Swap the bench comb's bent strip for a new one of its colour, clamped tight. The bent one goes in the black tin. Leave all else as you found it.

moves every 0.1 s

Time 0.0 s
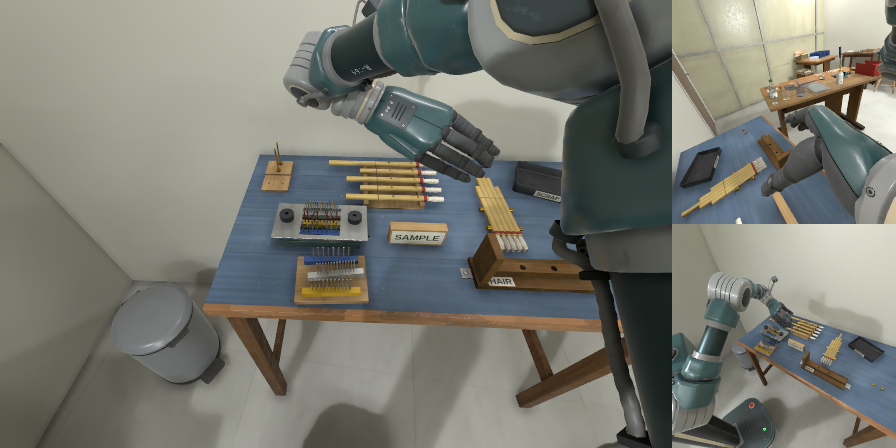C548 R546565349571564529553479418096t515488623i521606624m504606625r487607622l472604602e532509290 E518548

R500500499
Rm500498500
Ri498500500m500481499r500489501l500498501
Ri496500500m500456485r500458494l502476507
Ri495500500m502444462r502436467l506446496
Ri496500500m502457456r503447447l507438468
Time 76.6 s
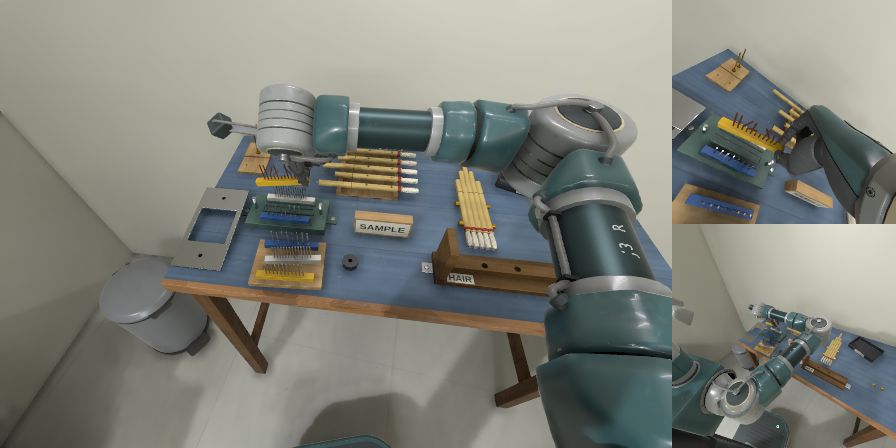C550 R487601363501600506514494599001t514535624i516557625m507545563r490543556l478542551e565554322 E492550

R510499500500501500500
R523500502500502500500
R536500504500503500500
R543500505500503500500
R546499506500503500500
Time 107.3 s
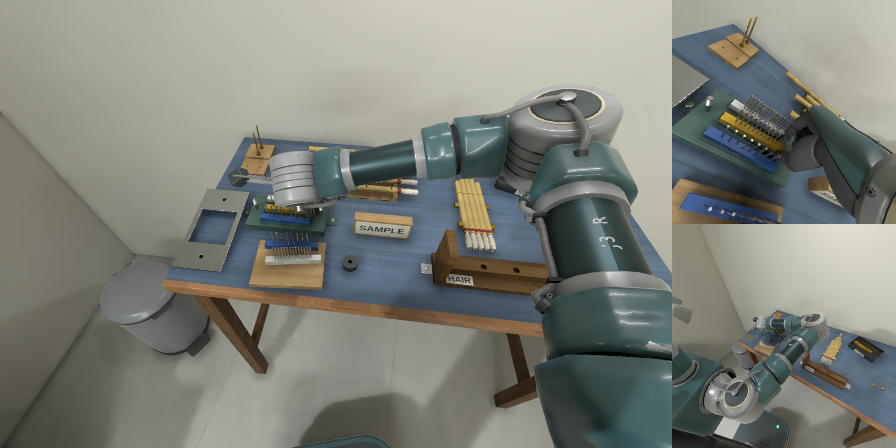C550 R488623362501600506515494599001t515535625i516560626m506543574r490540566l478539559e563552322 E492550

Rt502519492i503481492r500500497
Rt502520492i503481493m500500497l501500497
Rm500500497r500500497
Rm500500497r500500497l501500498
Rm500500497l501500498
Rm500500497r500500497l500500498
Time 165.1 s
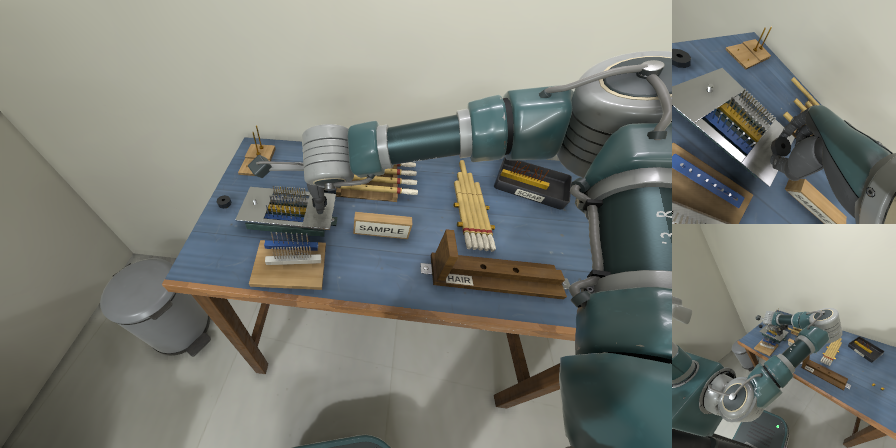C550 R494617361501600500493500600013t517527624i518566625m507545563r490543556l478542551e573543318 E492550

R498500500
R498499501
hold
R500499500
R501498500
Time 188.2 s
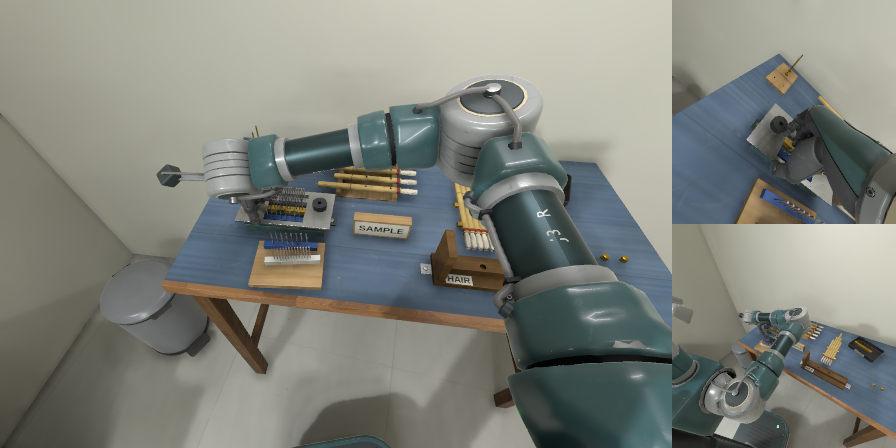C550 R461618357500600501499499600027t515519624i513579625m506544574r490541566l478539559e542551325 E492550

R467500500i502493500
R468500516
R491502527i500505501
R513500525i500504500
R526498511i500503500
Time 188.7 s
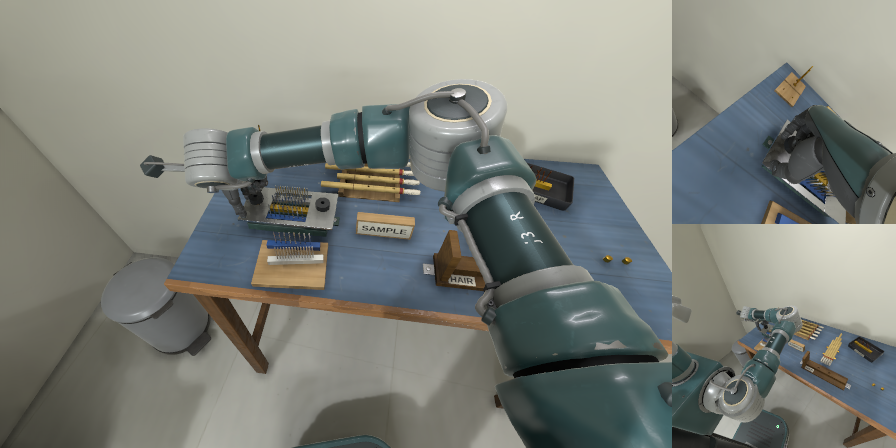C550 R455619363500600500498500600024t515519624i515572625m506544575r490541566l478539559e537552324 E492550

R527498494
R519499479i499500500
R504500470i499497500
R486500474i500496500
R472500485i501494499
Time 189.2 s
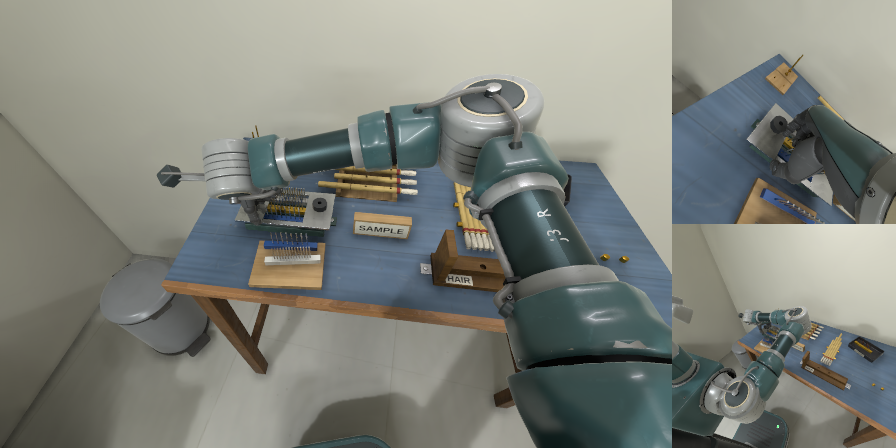C550 R461618356500600501499499600026t515519624i513578626m506544574r490541566l478539559e542551325 E492550

R467500501
R472501518
R493502527i500505501
R513500525i500503501
R525498511
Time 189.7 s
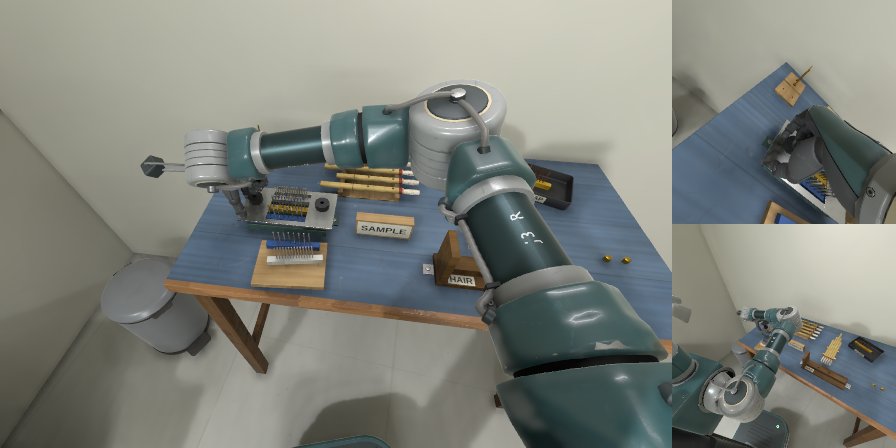C550 R455619364500600500498500600024t515519624i515573625m506544574r490541566l478539559e536552324 E492550

R527499494
R518499479
R504500470
R486500474
R472500484i500494499
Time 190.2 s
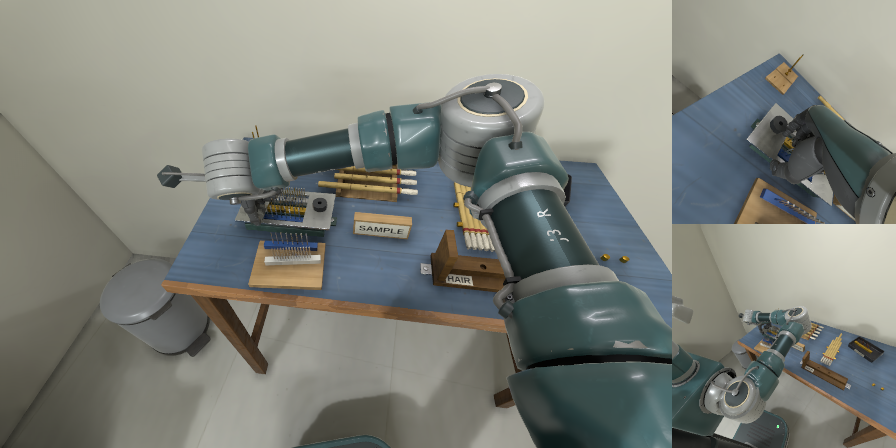C550 R461619356500600501499499600026t515519624i513577625m506544574r490541566l478539559e542551325 E492550

R467500501i502495499
R472501519i501501500
R493502527i501504501
R513499524i500503501
R525498511
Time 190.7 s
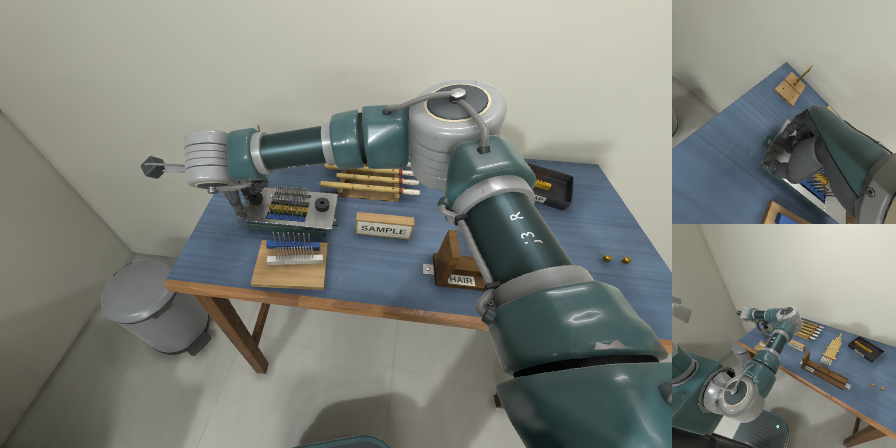C550 R455619363500600500498500600024t515519624i516573625m506544574r490541566l478539559e536552324 E492550

R527499495i499502500
R519500480
R504500470
R486499474i500496500
R472500484
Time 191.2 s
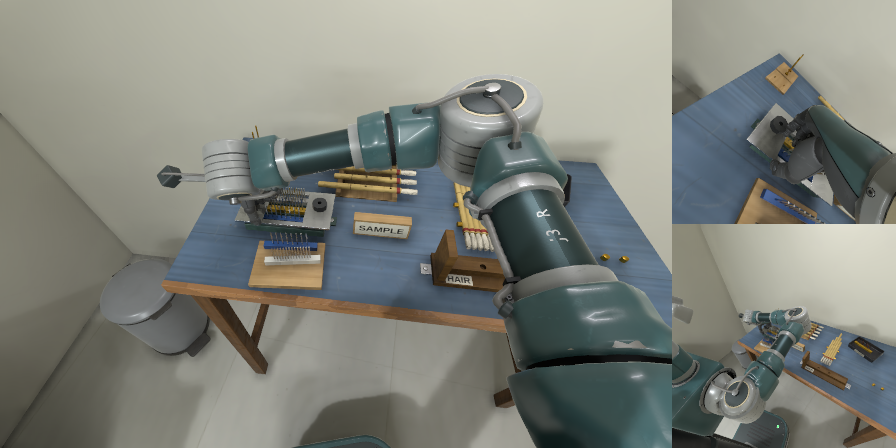C550 R461619356500600500499500600026t515519624i513578625m506544574r490541566l478539559e542551325 E492550

R467500501i502494500
R471501518
R493501527i500504500
R513499524i500503500
R518498515
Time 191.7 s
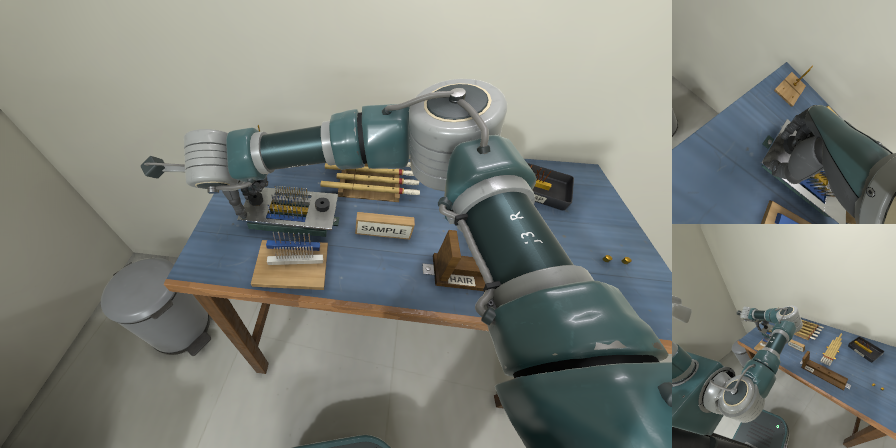C550 R455619363500600500498500600024t515519624i515572625m506544575r490541566l478539559e536552324 E492550

R511499506i499502500
Ri499501500
hold
hold
hold
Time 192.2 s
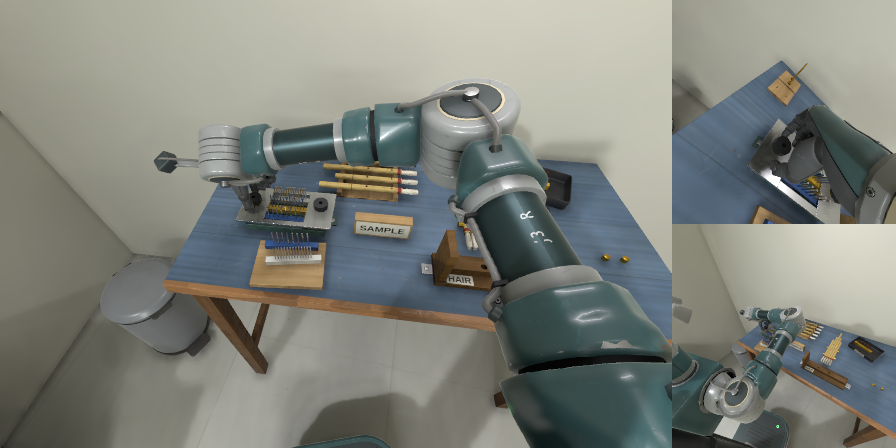C550 R457619365499600500498500600025t515519624i515575625m506544574r490541566l478539559e538552325 E492550

hold
R498500499
hold
hold
R499499499
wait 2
R511500492
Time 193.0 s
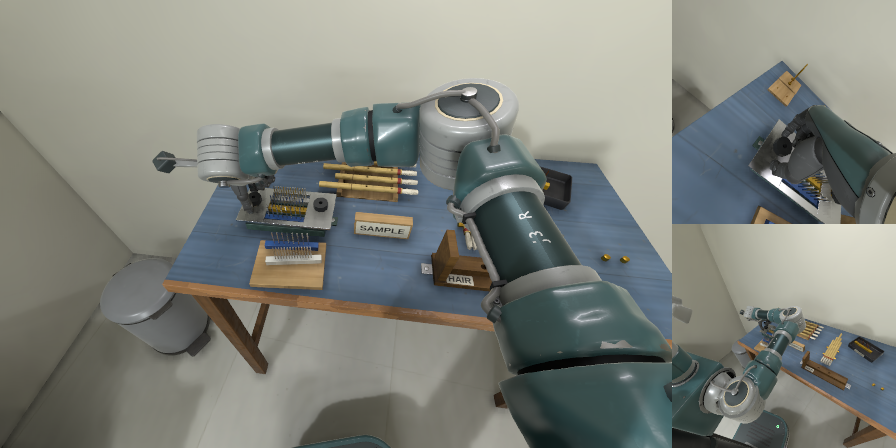C550 R457619365499600500498500600025t515519624i515575625m506544575r490541566l478539559e538552325 E492550

R520500483
R515500474i500499500
R498500469i500495500
R479500477i501495500
R467500490i502493500
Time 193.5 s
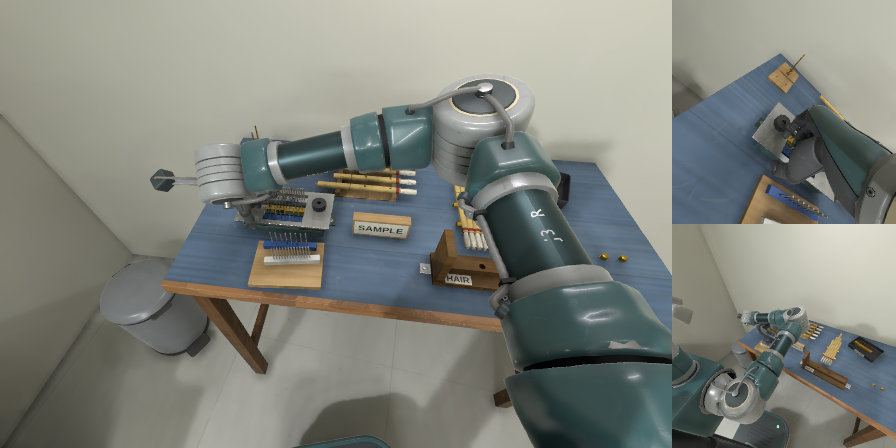C550 R458619355499600501499499600023t515519624i514571625m506544574r490541566l478539559e540551325 E492550

R467500509
R480502525
R503500529i500502500
R520498521i499503500
R529498504
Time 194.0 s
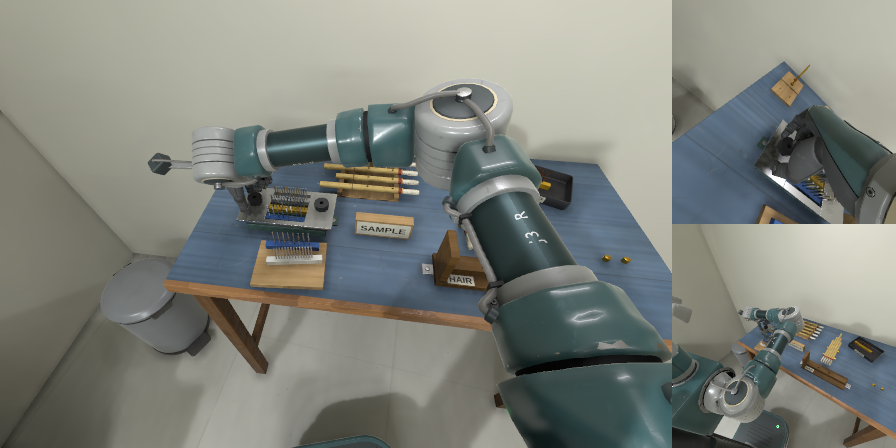C550 R457619365499600500498500600025t515519624i515575625m506544574r490541566l478539559e537552325 E492550

R527499487
R513500474i500499500
R496500469e500502500
R478500477i501496500e481504500
R468500491e470507500
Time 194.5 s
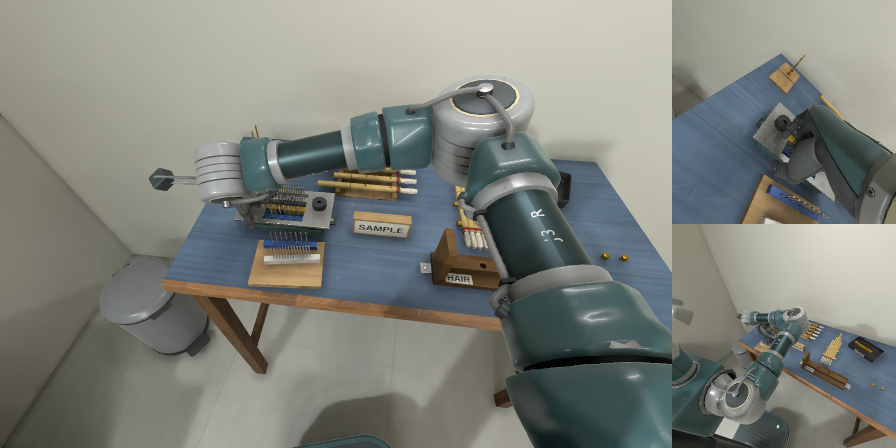C550 R457618355499600500498500600024t515519624i514572625m506544574r490541566l478539559e540551325 E492550

R468500510i502498500e472504499
R481501525i501502500e482504499
R503501528i500501500
R519498521i499502500
R529499504
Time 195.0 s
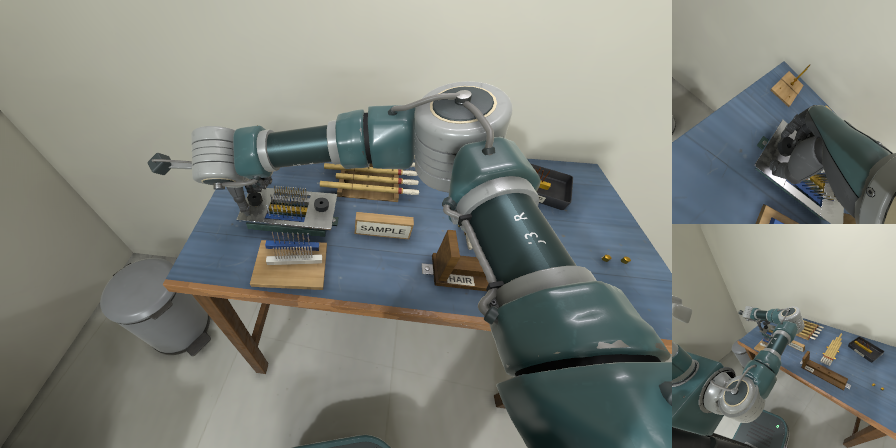C550 R457619365500600500498500600025t515519624i515574625m506544574r490541566l478539559e537553325 E492550

R527499487
R514500474
R496500469i500497500
R478500477i501496500
R468499491
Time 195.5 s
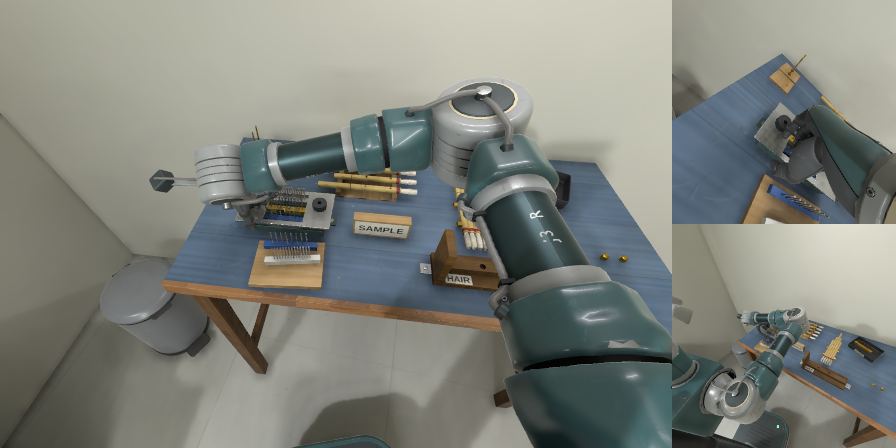C550 R457619355499600500498500600023t515519624i514572625m506544574r490541566l478539559e541552325 E492550

R469499511
R481501526
R503500528i500502500
R519499520
R528498504
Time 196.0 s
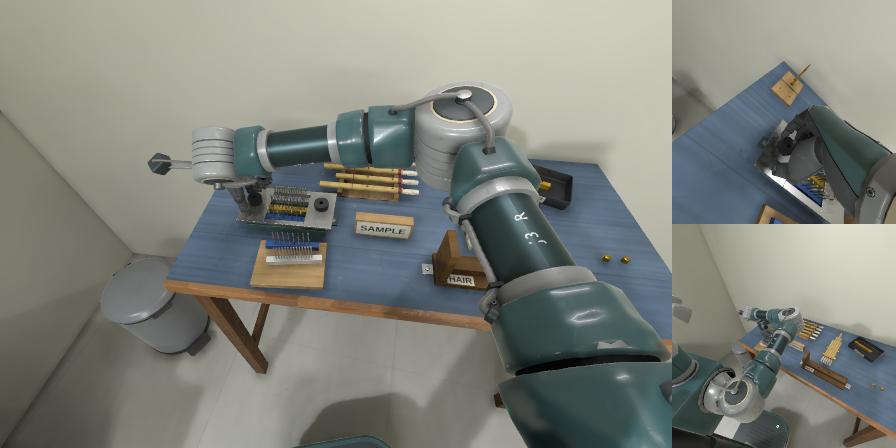C550 R457619365500600500498500600025t515519624i515575626m506544574r490541566l478539559e537553325 E492550

R527499488
R514500474
R497500469i500496499
R478500477
R467499491i501495500
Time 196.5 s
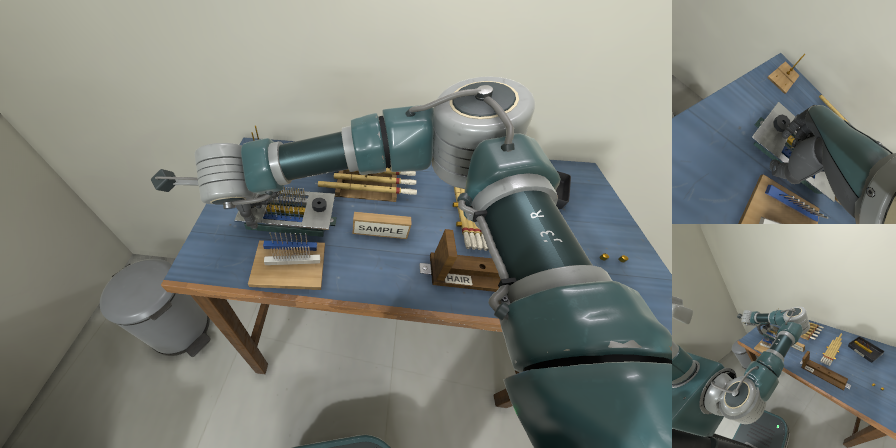C550 R458619355499600500499500600023t515519624i514571624m506544574r490541566l478539559e541552325 E492550

R466499509
R479501525
R502500528i500502500
R518499522501496500500
R517499514501477500500
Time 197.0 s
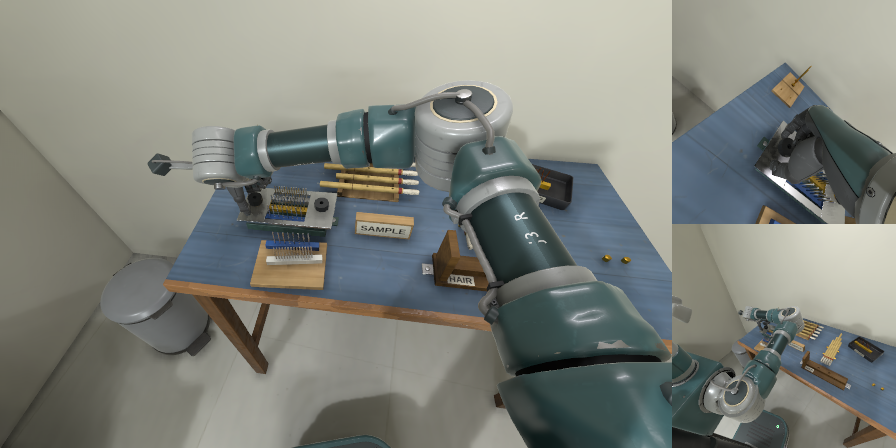C550 R456619365500600500493500600024t515519624i515574625m506544574r490541566l478539559e537553325 E492550

R507500506500456500500
R501500502500449500500
R499500499501451500500e523491498
R498499499501461501500t500504500i500496500e511484498
R498497499501478501500
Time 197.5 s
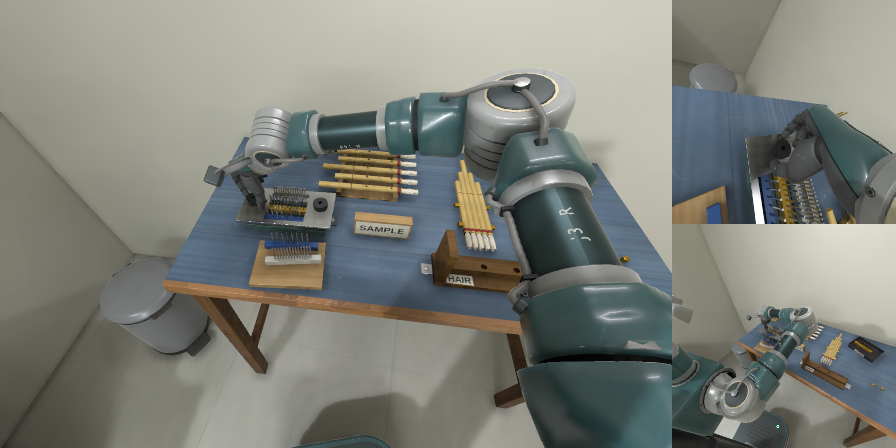C550 R457619366500600500426500567022t515521624i515572625m506544574r490541566l478539559e550549324 E492550

Rt500504500i500496500
Rt500504500i500496500
Ri500496500
R499500499t500499500i500496500
Ri499496500
Ri500496500
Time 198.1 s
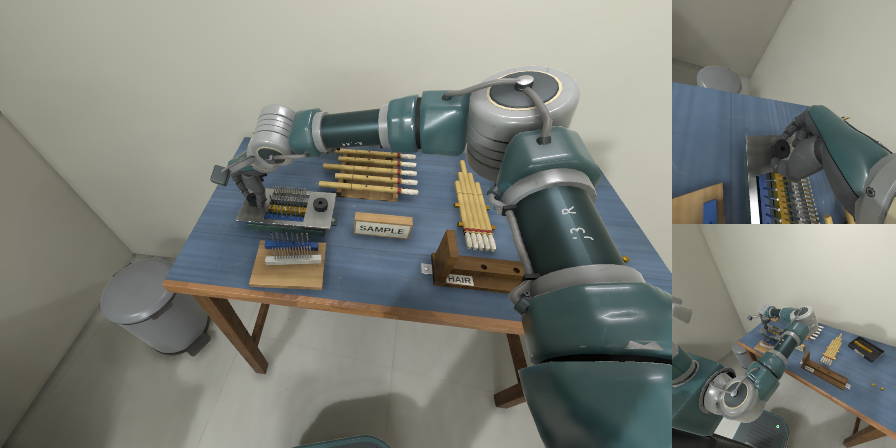C550 R457619367500600500425500566017t515522624i515566625m506544574r490541566l478539559e551549324 E492550

Ri500495500
Rt501506500i501495499
Rt502524494i503478492m500500497r500500498l500500498
Rt504540484i507463481r500500497
Rt506545478i509458474m500500497l501500497
Rm500500497r500500497
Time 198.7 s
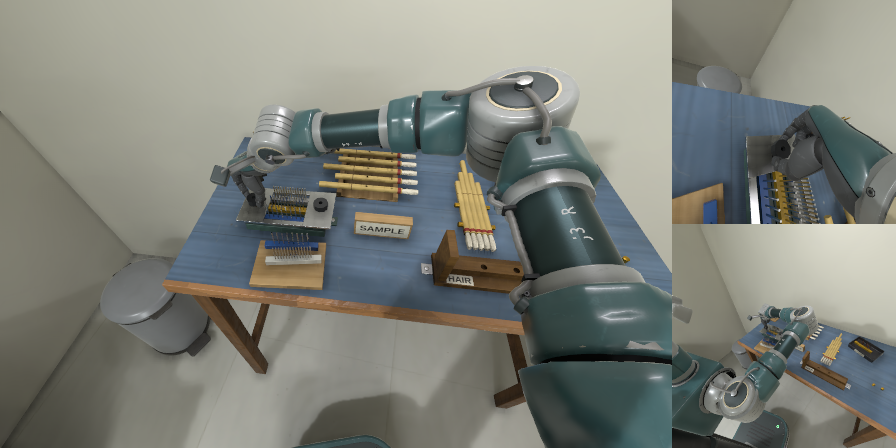C550 R457619366500600500425500566013t514526624i516563625m506544571r490541563l479539557e551549324 E492550

Rt506545478i509457474m500500497r500500497l501501498
Rm500500497l501501498
Rm500500497r500500497l500500498
Ri509456473m500500497l500500498
R499500499500509500500
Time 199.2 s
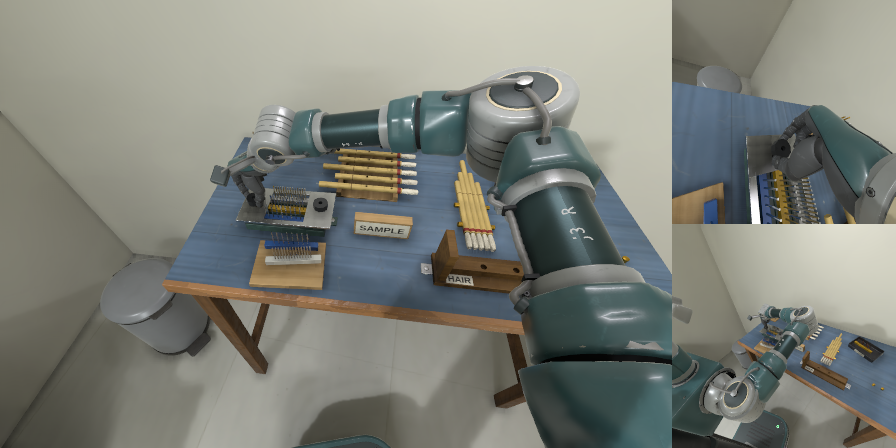C550 R457619366500600500425500566012t514526624i516564625m506544567r490540560l479540554e551549324 E492550

R499500499500520500500t507544478m500500497r500501497l500501498
R499500499500528500500e486491500
R499500500500530500500
R499500499500530500500m500501498r499501498l500501499
R499500499500530500500
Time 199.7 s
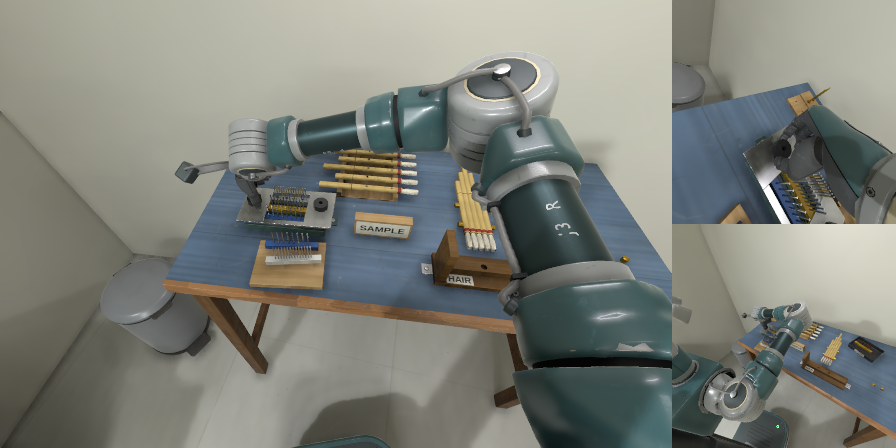C550 R457619366499600500464499593012t510527623i516564625m506545564r490542557l478541552e544546324 E492550

R500500499500531500500
R500500499500531500500t513544478r500501499l500500499
R500500499500530500500
R500500499499530500500
R500500498499524500500
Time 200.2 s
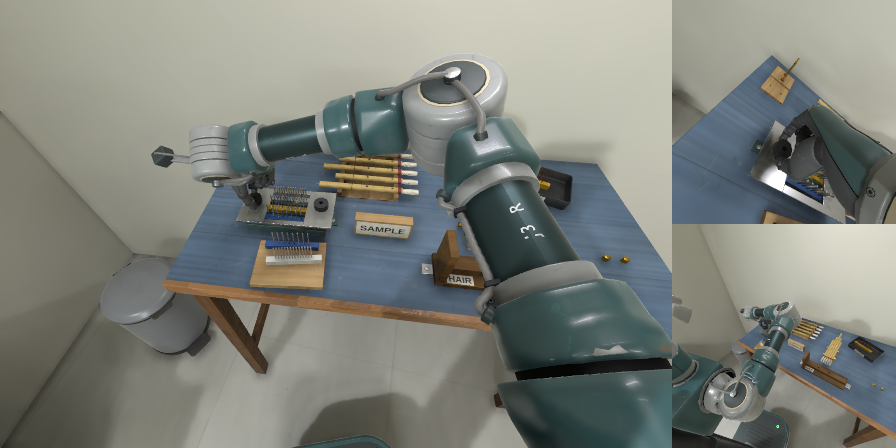C550 R457619367499600500515500599012t508528623i517564625m506545563r490543555l478542551e533546324 E492550

R500500498500517499500t516544478i508456474
R500500498500511499500
R500500498500510500500
R500500498499510500500t518544477i508457475
R500500498499511500500
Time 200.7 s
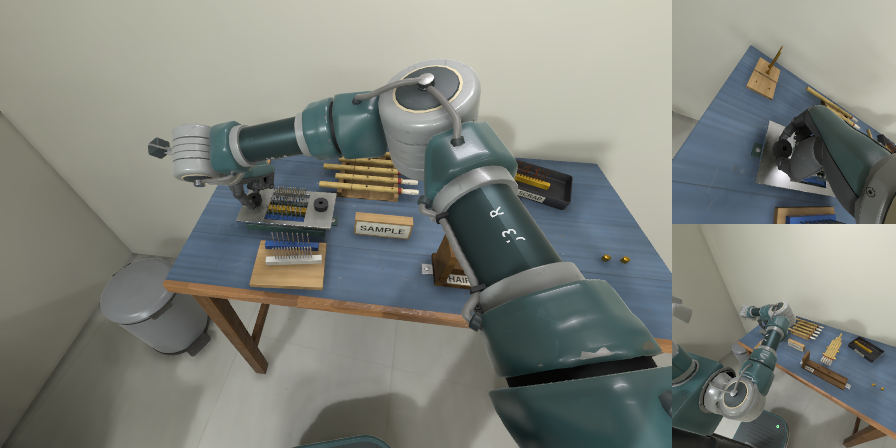C550 R457619367499600501534500594012t507528623i517564625m506545563r490543555l478542551e527547323 E492550

R500500498499510500500t519544477
R500500498500510500500e492508499
R500500497500510500500
R500500498499511500500t520544477e492512499
R500499499500496500500e503498500
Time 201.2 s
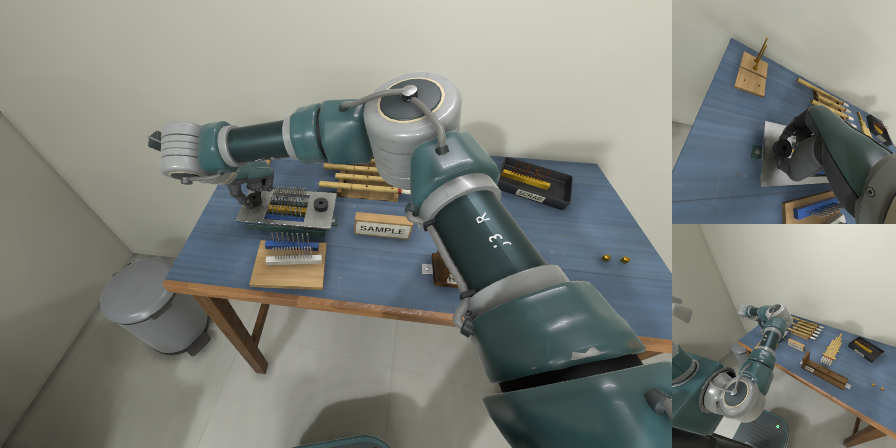C550 R457619367500600501549500587012t509528623i517565625m506545563r490543555l478542551e523550322 E492550

hold
hold
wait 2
Rt510524492i503475491
Rt501500500i500499500
Rt500499500i500501500
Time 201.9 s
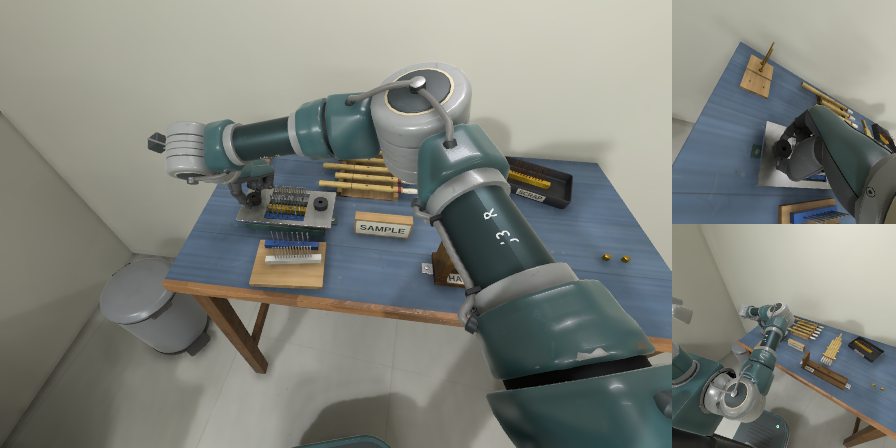C550 R457619367499600501541499591015t511525624i515566625m506545563r490543555l478542551e525548322 E492550

Rt501499500i501502500
Rt502499500i501502500
Rt501498500i500502500
R500500499t502492500i500508500m500499504r500499504l500499503
Rt502493500i499509500m500499506
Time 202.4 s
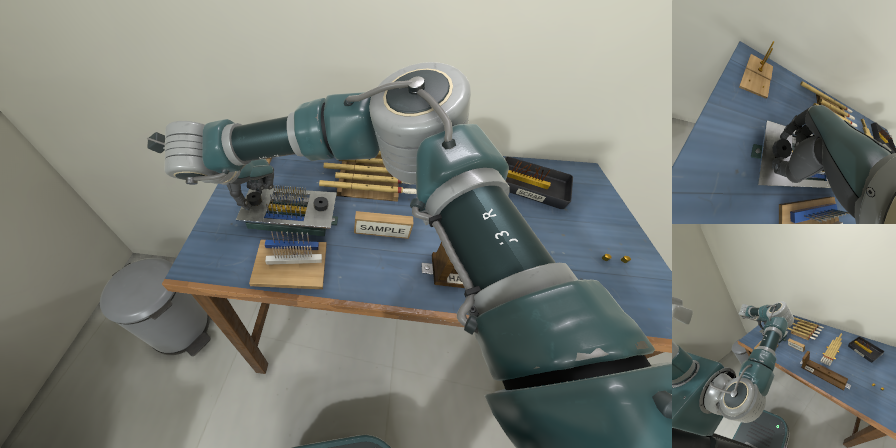C550 R457619367499600501542499591022t513521624i516572625m506544565r490542557l478541552e524548323 E492550

Rt502496501i499505500r500498507l501498506
Ri499500500m500500506r500499504l501499503
R500493499t501501500m500500506
R500481499t501501500r500500502l500500502
R507471498500498500500r500500502
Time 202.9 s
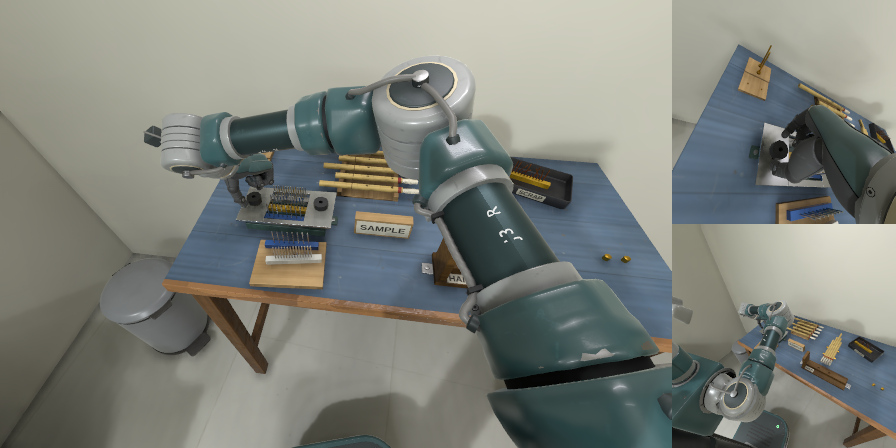C550 R457614367499600501542500591025t514519624i515575625m506544574r490541563l478540557e525546322 E492550

R520468496500493499500r500500502
R535475494500487499500r500500502l500500502
R545487493500482500500r500500502
R551496492499480500500
R553499491499480500500
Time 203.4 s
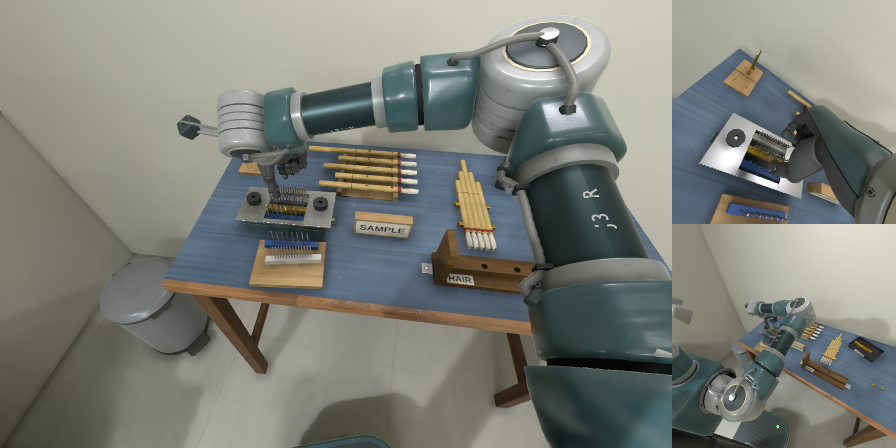C550 R477606364499600500517500599025t515519624i515575625m506544574r490541566l478540559e548538322 E492550

R550502491500480499500
R546509492500482499500
R533518494499487499500
R516527496499493500500
R502527497
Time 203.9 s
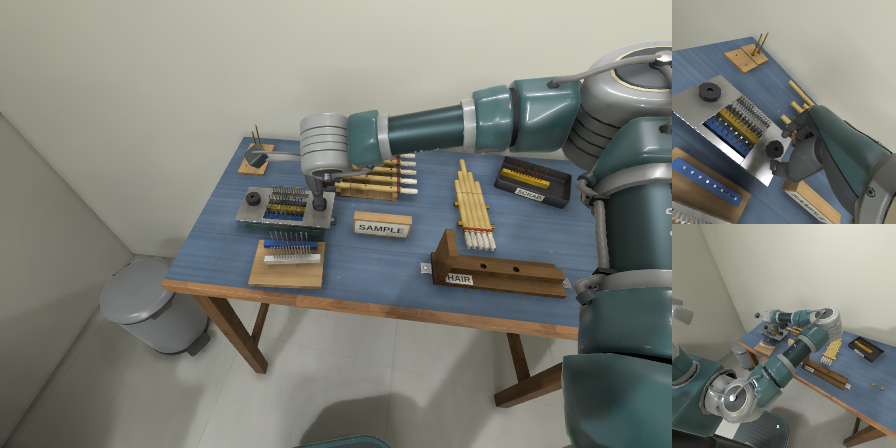C550 R493614361500600500493500600025t515519624i515575625m506544574r490541566l478540559e572541318 E492550

R498520497500500500500
R499510498
R500504498
hold
hold
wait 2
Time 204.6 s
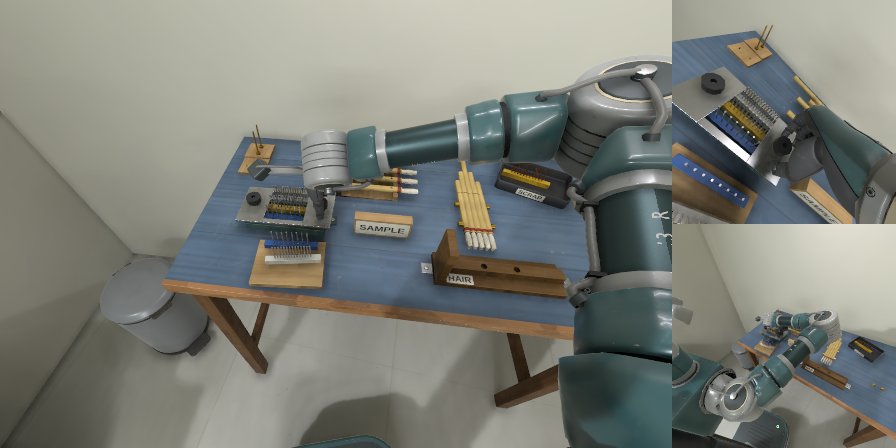C550 R493618361500600500494500600025t515519624i515575625m506544574r490541566l478540559e572544318 E492550

R511500492
R520500484501499500500
R515500475
R499500471i500496500
R481500478i501495500
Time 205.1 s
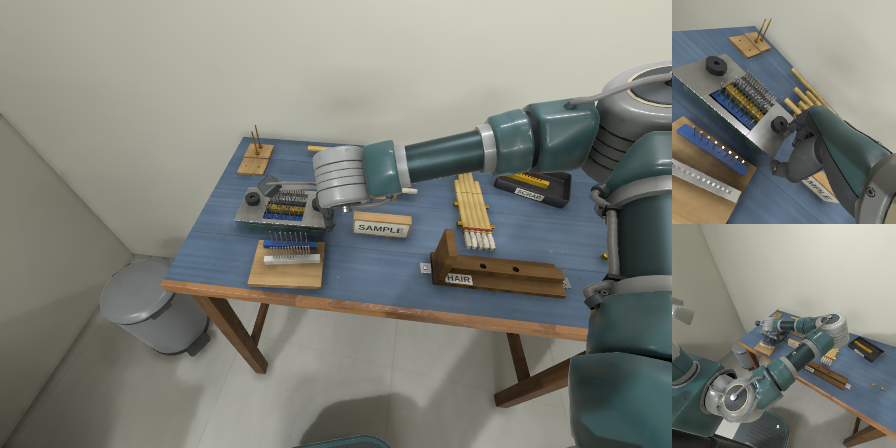C550 R498618352500600501494499600027t515519624i513579626m507544574r490541566l478540559e578544316 E492550

R471500490
R467500506499498500500i502493499
R472500521i502499500e480498508
R497502529i501505500
R518500522i500504501
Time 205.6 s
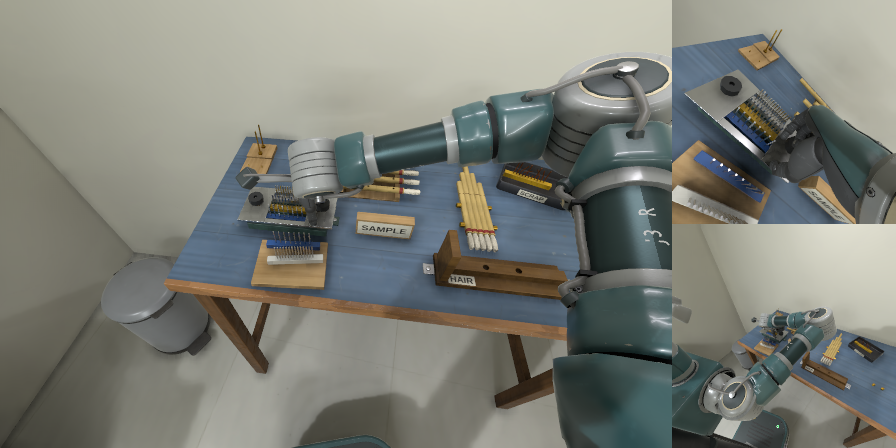C550 R491619358501600500493500600023t515519625i516571625m507544574r490541566l478540559e570544319 E492550

R528499505i499503500
R527498489
R513499476
R497500471
R480501478
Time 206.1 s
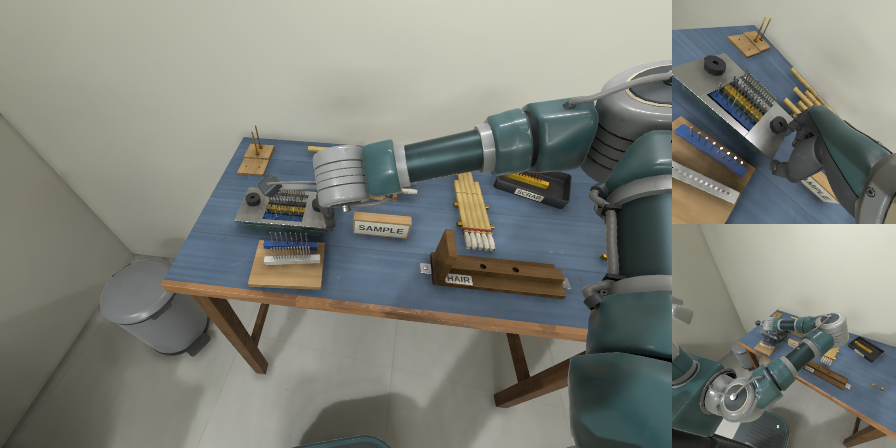C550 R498619352501600501494499600029t515519624i513582625m507544574r490541566l478540559e577544316 E492550

R470501489i502492500
R466500504i503489500
R467500517i503489500
R478500523i503493500
R489500521
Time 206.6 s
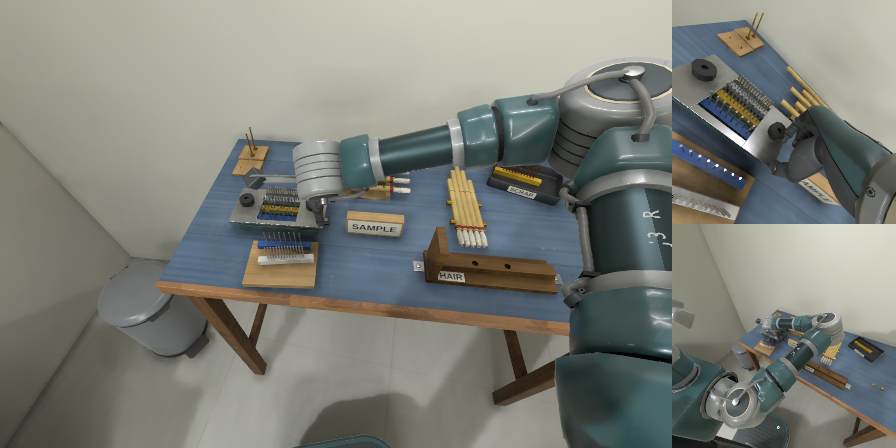C550 R493619358502600500499500600018t515519624i516561624m507544574r490541566l478540559e568545320 E492550

R495501496500501499500t500502500 B500500500
Ri501512502
Ri502508501
hold
hold
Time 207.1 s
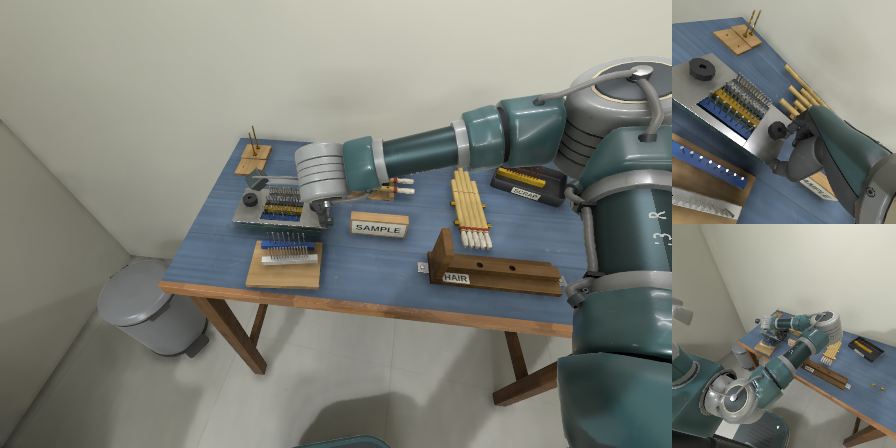C550 R496619356503600501502499600023t515521624i514574625m507544574r490541566l478540559e571544319 E492550

R496501499499495501500t500498500i503503501
R498500499499493502500
R501500501499491503500i504502500
R502500504499491503500
R497500508499493502500
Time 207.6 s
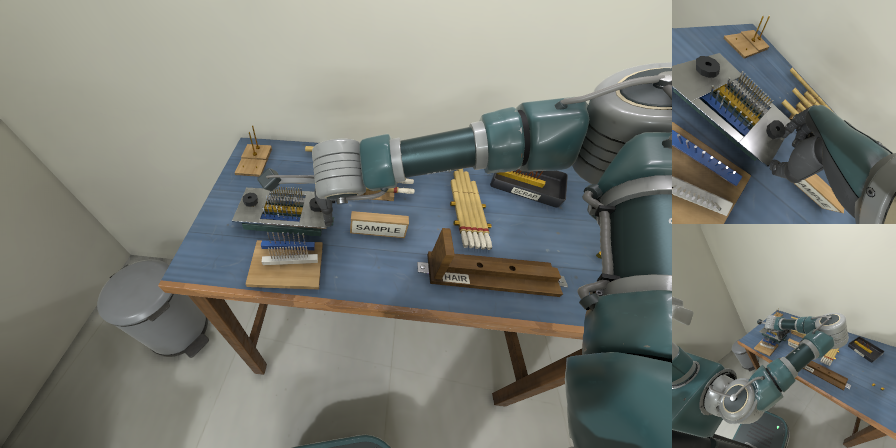C550 R497619357500600499492501600025t515519624i517574625m506544574r490541566l478540559e577545317 E492550

R490499511
R484499510
R482499506
R486499503i499500501
R490499501i498499500
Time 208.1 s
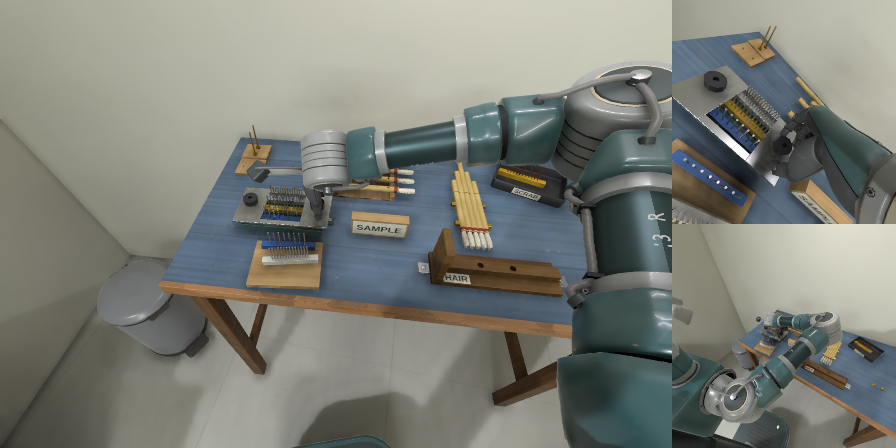C550 R492619361500600499490501599026t515519624i517576626m506544574r490541566l478540559e572545318 E492550

R494499500i497498500
hold
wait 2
R499500499
hold
R500500500501488500500
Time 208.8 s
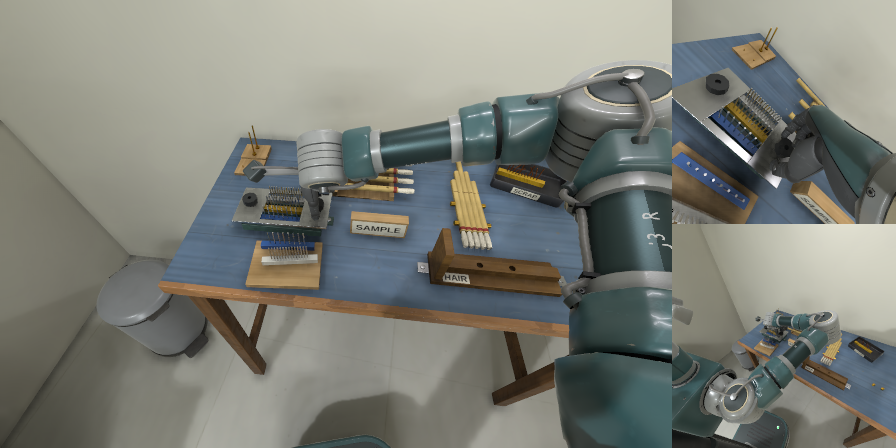C550 R490619361500600499490501599025t515519624i515575626m507544574r490541566l478540559e571545319 E492550

R502500501501467500500
R504500501501455500500e527493487
R503499500501457500500e519489489
R500499500501463500500
R499499500501468500500t500503500i500497500
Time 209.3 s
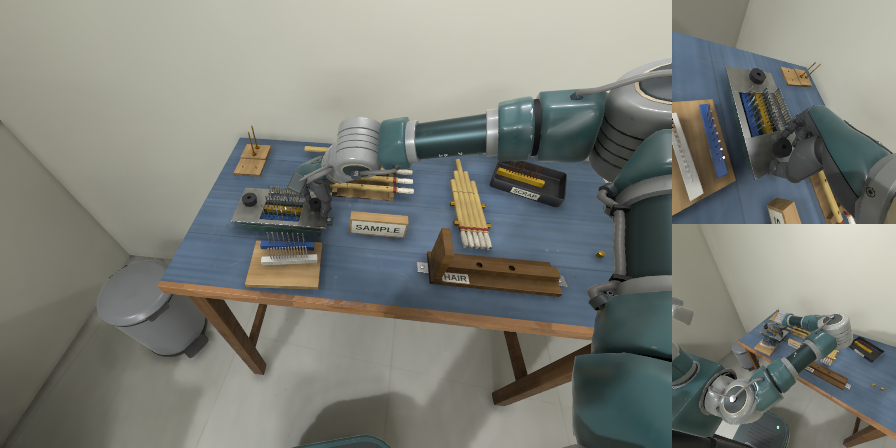C550 R491619362500600500433501574025t515519624i515575626m507544574r490541566l478540559e580542315 E492550

R499499500501479501500t500505500i500494500
Rt500505500
R500500498500498500500t500505500i500494500
Rt500505500i500494500
R499499499i500494500
